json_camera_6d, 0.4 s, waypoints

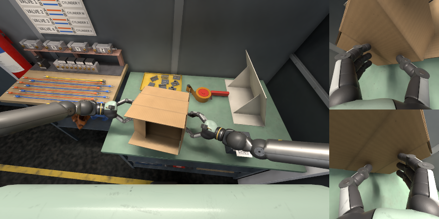R 131 68 687, -72 -25 65, 35 -94 2, 57, tips 0 -38 144, 23 39 146, 0 37 146, -23 38 146. L -175 10 725, 91 8 42, -5 100 -8, 58, tips 0 38 144, 23 -38 147, 0 -38 146, -23 -38 147. Base. Head 0 55. Camera 749, 0 -57 -82
{"right": {"position": [0.131, 0.068, 0.687], "rotation": [-0.601, -0.243, -0.761, 0.351, -0.936, 0.021], "gripper": 0.057, "thumb": [0.000, -0.038, 0.144], "index": [0.023, 0.039, 0.146], "middle": [0.000, 0.037, 0.146], "ring": [-0.023, 0.038, 0.146]}, "left": {"position": [-0.175, 0.010, 0.725], "rotation": [0.420, -0.053, -0.906, -0.048, 0.996, -0.080], "gripper": 0.058, "thumb": [0.000, 0.038, 0.144], "index": [0.023, -0.038, 0.147], "middle": [0.000, -0.038, 0.146], "ring": [-0.023, -0.038, 0.147]}, "base": [0.000, 0.000, 0.000], "head": [0.000, 0.961]}

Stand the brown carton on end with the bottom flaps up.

{"right": {"position": [0.127, 0.041, 0.673], "rotation": [-0.492, -0.448, -0.746, 0.326, -0.890, 0.319], "gripper": 0.063, "thumb": [0.000, -0.042, 0.146], "index": [0.023, 0.034, 0.147], "middle": [0.000, 0.037, 0.147], "ring": [-0.023, 0.039, 0.147]}, "left": {"position": [-0.165, -0.001, 0.701], "rotation": [0.435, -0.316, -0.843, -0.022, 0.932, -0.361], "gripper": 0.062, "thumb": [0.000, 0.042, 0.145], "index": [0.023, -0.037, 0.146], "middle": [0.000, -0.037, 0.147], "ring": [-0.023, -0.038, 0.147]}, "base": [0.000, 0.000, 0.000], "head": [0.001, 0.961]}
